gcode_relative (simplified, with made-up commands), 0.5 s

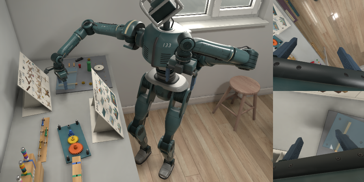R 375 -577 873, 1 3 -100, -31 -95 -3, 88. L 358 260 1248, 0 0 -100, -4 100 0, 110. Base. Camera 1227 604 1932, -65 -43 -63, -57 82 2

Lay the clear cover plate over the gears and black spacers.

T1 G91 G1 X-84.9 Y-72.9 Z-6.7 A0.6 B-0.4 C-12.8 S87.8
